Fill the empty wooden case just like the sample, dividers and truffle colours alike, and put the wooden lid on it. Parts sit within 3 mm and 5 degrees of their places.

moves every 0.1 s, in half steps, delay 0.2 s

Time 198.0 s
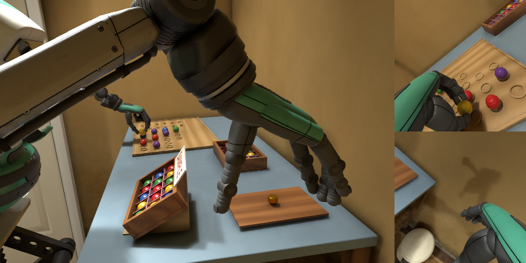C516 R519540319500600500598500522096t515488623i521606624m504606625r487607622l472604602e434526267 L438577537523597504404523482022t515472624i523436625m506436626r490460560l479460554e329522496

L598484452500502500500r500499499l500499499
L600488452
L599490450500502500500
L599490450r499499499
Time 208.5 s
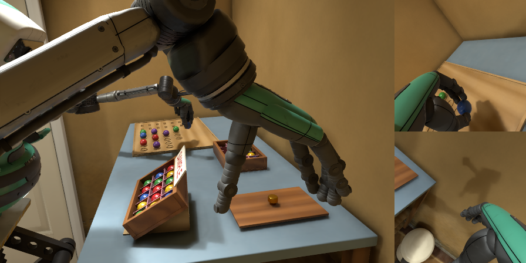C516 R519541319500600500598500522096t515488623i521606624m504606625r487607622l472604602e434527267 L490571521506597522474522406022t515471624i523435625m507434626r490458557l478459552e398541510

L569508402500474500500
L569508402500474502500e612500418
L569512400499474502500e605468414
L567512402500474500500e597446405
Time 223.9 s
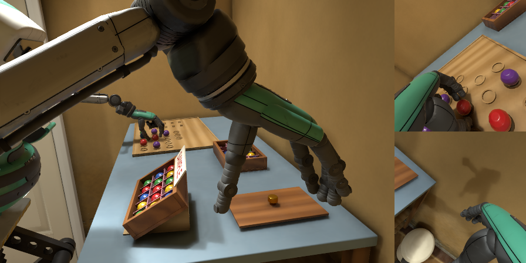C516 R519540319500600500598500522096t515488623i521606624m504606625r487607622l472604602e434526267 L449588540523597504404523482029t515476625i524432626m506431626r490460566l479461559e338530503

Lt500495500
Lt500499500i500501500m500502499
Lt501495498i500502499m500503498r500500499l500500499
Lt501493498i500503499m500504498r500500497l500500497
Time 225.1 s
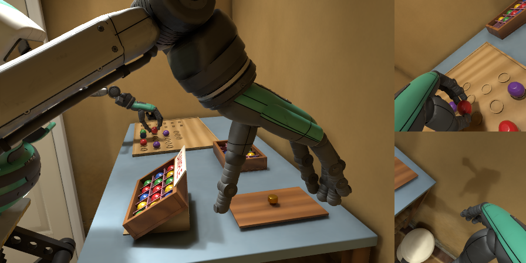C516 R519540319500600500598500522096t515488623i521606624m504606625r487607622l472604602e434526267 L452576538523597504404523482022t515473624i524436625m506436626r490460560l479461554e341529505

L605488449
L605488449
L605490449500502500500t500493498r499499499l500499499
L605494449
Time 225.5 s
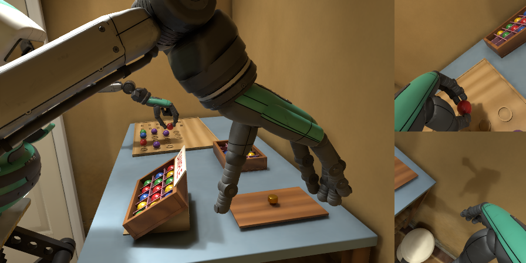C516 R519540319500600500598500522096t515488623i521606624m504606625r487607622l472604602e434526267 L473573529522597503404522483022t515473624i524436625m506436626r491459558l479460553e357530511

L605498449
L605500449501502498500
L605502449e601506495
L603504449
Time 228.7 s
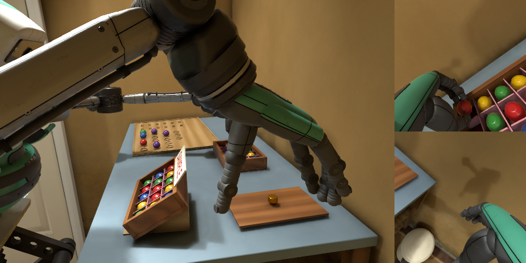C516 R519540319500600500598500522096t515488623i521606624m504606625r487607622l472604602e434527267 L537582499523597503403523487022t515473624i523436625m506436626r490458557l478459552e418538500

Lt500501500i500498500m500498500
Lt500502500i500497500m500497500
L498496500t500503500i500497500m500497500
L498482500t500506500i500493500m500492500r500500502l500501502e502486501
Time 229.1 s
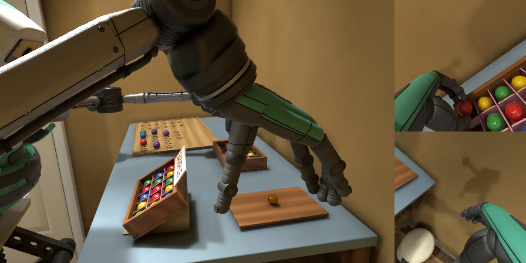C516 R519540319500600500598500522096t515488623i521606624m504606625r487607622l472604602e434527267 L537581499523597503404523487026t515475624i524435626m506435626r490458557l478459552e418538500

L494468501500498500500t500504500r500500504l500501504
L467468508500494500500m500495499r500501503l500501503
L434480518500488500500i500498500r500502504
L409486525500482500500r500502503l500500502
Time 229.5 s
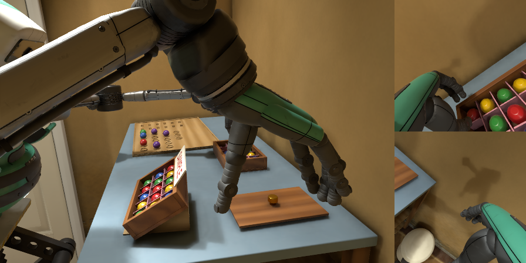C516 R519540319500600500598500522096t515488623i521606624m504606625r487607622l472604602e434526267 L536577499523597503404523486037t514480624i524428626m506427626r490459560l478460555e416536502

L396490529500480500500r500501503l500500503
L390492530500478502500r500500502l501500502
L388494529499478502500l501500502
L389494528499478502500r500499501
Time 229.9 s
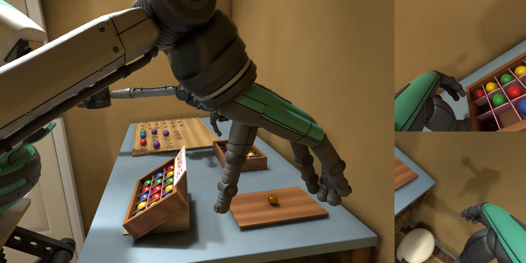C516 R519540319500600500598500522096t515488623i521606624m504606625r487607622l472604602e434526267 L518574504523597506406524475039t514480624i524427626m506426625r490461564l478460558e397535511

L390496530499478502500r500499501
L390500530499478502500l500501501
L388502530499478502500r500500501
L388504530500478502500
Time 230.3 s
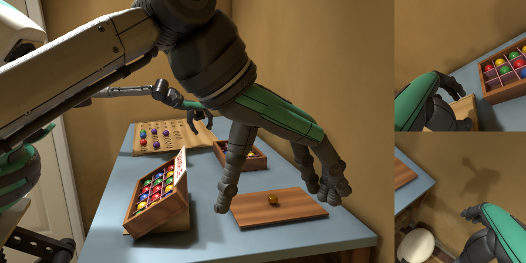C516 R519540319500600500598500522096t515488623i521606624m504606625r487607622l472604602e434526267 L496573510522597509411523460039t514480624i524427626m506426625r490460565l479460559e377533514

L390506530500478502500
L390508530499478502500e401488480
L388512530499478502500e401494472
L390514530498478500500e401492464
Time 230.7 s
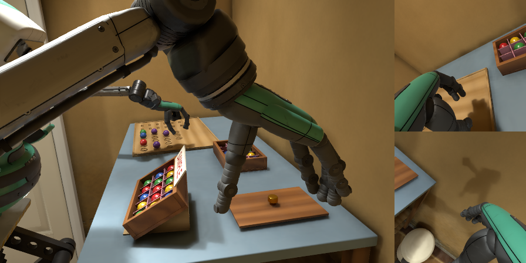C516 R519540319500600500598500522096t515488623i521606624m504606625r487607622l472604602e434526267 L473574516520597513419523447039t514480624i524427626m506426625r490460566l478461560e356530511

L392514530500478500500e404488457
L398520528500480502500
L411520523499482502500
L432520518499486502500
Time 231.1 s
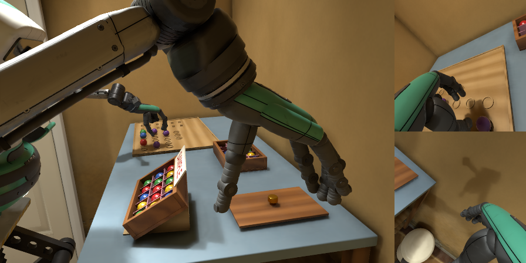C516 R519540319500600500598500522096t515488623i521606624m504606625r487607622l472604602e434526267 L451577521518597515428524435039t514480624i524427626m506426625r490460566l478461560e337528502

L454516513
L477508507500496500500
hold
hold
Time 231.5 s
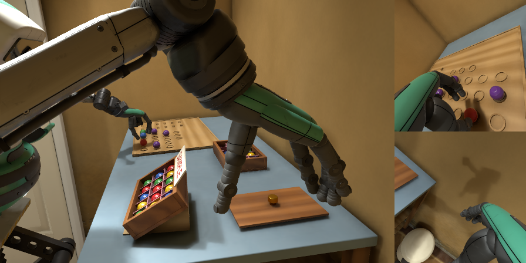C516 R519540319500600500598500522096t515488623i521606624m504606625r487607622l472604602e434526267 L438580525516597516433523429039t514480624i524427626m506426625r490460566l478461560e329527496

hold
L502516500
L502532501
L502538501
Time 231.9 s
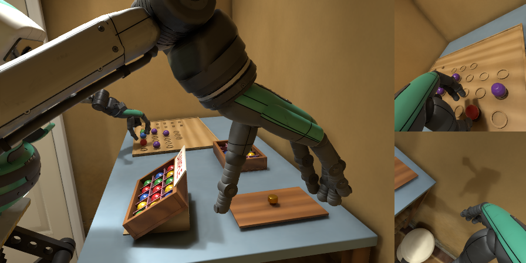C516 R519540319500600500598500522096t515488623i521606624m504606625r487607622l472604602e434526267 L438581525516597516434523429039t514480624i524427626m506426625r490460566l478461560e329527497

L502532501
L500520500
hold
hold
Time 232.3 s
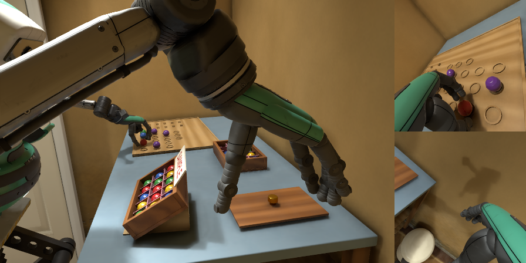C516 R519540319500600500598500522096t515488623i521606624m504606625r487607622l472604602e434526267 L439588525516597516433523429039t514480624i524427626m506426625r490460566l478461560e331527498

Lt501497500i500504500m500502500
Lt500491500i500506500m500508500
Lt500490500i500506500m500511500
Lt500495500i500506500m500505500
Li500503500m500502500
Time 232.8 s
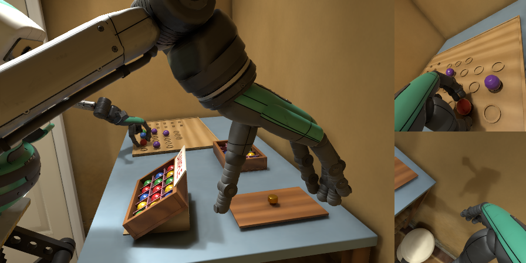C516 R519540319500600500598500522096t515488623i521606624m504606625r487607622l472604602e434526267 L439588525516597516433523429026t515473625i524432626m506433625r490460566l478461560e331527498

Lt501496499i500502499m500501499r500500499l501500499
L500496500t501493498m500502499r500500497l501500497
L500484500t501495498
L500470500t500494498i499503499m500503499r500500497e495504495
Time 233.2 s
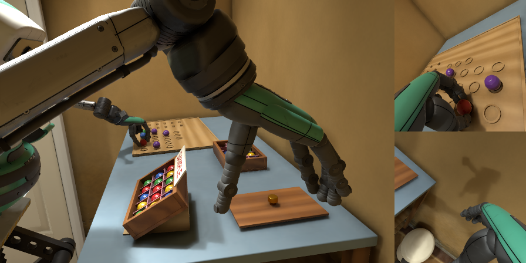C516 R519540319500600500598500522096t515488623i521606624m504606625r487607622l472604602e434526267 L439588525516597516434523429024t515473625i524433625m506434625r490460566l479461559e331527498

L501454498500498502500t500495499r500500497l500499498e495504497
L509446494500494500500r500499498
L535448482500486500500
L564458468500476500500
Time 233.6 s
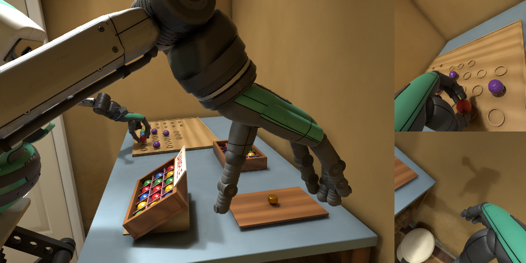C516 R519540319500600500598500522096t515488623i521606624m504606625r487607622l472604602e434526267 L439581525515597516434522428024t515472624i524433625m506434625r490460562l479460556e330527498

L588472457500472500500r500499498l500500499
L600484452500470500500t500494499i500504500m500503499l500499498
L601492450500468502500t500493499m500504499
L601492450500468502500r500499498l500499498
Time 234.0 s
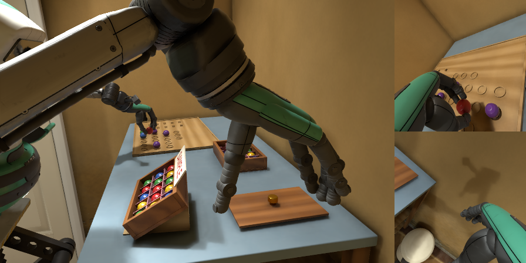C516 R519540319500600500598500522096t515488623i521606624m504606625r487607622l472604602e434526267 L452573518513597519447523419024t515472624i524433625m506434625r490459560l478460555e352530510

L601492450500470500500
L601496450500470500500t501492498e662510489
L601500448500470500500
L601500450500470500500
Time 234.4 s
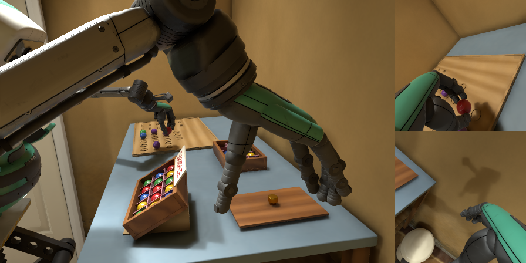C516 R519540319500600500598500522096t515488623i521606624m504606625r487607622l472604602e434526267 L473572509508598521466522409023t515472625i524434626m506434625r490458558l478459553e387534513

L599504450500470500500
L599506450500470500500
L599508448500470500500
L599510450502470500500
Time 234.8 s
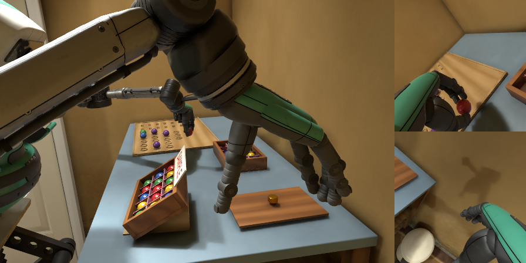C516 R519540319500600500598500522096t515488623i521606624m504606625r487607622l472604602e434526267 L493573499503598522486522403023t515472624i524434626m506434625r490458558l478459553e416535502

L592512454502472500500e600498394
L581514460501476498500e581494397
L559512472500484498500
L541512480500490498500
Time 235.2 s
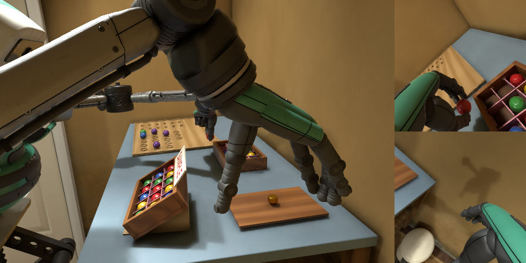C516 R519540319500600500598500522096t515488623i521606624m504606625r487607622l472604602e434526267 L512575490497597522507522403023t515472624i524434626m506434625r490458558l478459553e437535482

L521506491
hold
Lt500495499m500503499
Ll501500501
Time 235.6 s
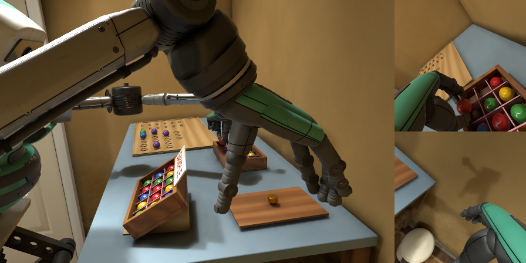C516 R519540319500600500598500522096t515488623i521606624m504606625r487607622l472604602e434526267 L520577486496598522513522403023t515472624i524434626m506434625r490458558l478459553e442535473

L500502502r500500501l501501501
L505510503t501495499i499503499
L507518503
L505520503
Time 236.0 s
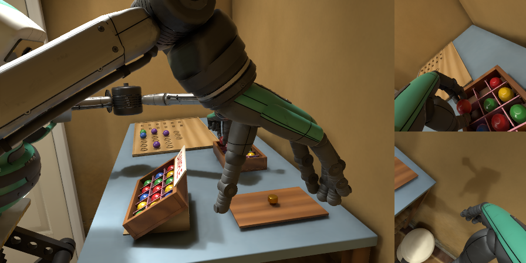C516 R519540319500600500598500522096t515488623i521606624m504606625r487607622l472604602e434526267 L520577486497598522513522403023t515472624i524434626m506434625r490458559l479459553e442536473

L502518501
L500512500
hold
hold
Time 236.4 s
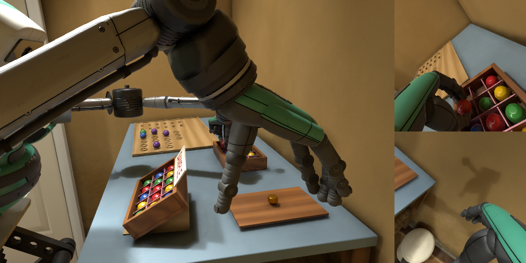C516 R519540319500600500598500522096t515488623i521606624m504606625r487607622l472604602e434526267 L521581487497598522513522403023t515472625i524434626m506434625r490458559l479460554e442537472

hold
Lt500496499i500502499m500502499
L500498500t500499500i500501500m500501500
Lt500501500i500499500m500499500
Lt500501500i500498500m500498500
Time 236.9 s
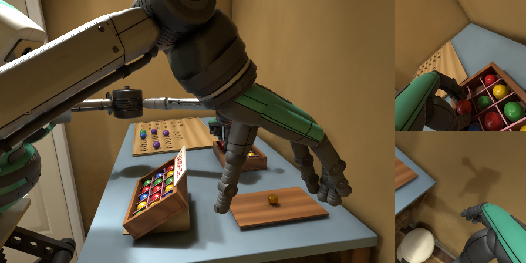C516 R519540319500600500598500522096t515488623i521606624m504606625r487607622l472604602e434526267 L521582487497598522513522403024t515473625i524434625m506434625r490458559l479460554e442538472

L500498500t500502500i500498500m500498500
L498494500t500502500i500497500m500497500
L498480500t500506500i500495500m500495500r500500502l500500502
L495466505500502500500m500495500r500502503l500500503
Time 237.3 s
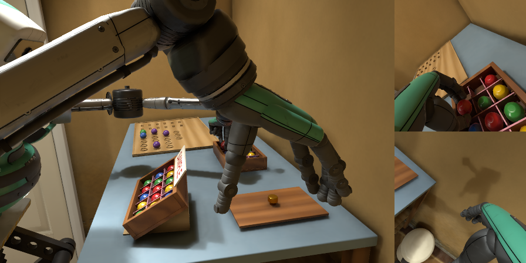C516 R519540319500600500598500522096t515488623i521606624m504606625r487607622l472604602e434526267 L521581487497598522513522403028t515474625i524432625m506432625r490458559l479460554e442537472

L472466521500508500500r500502504
L444476542500516500500r500502503
L418484562500522500500r500500502l500500502e415496621
L406488571500526500500r500500502e395494619
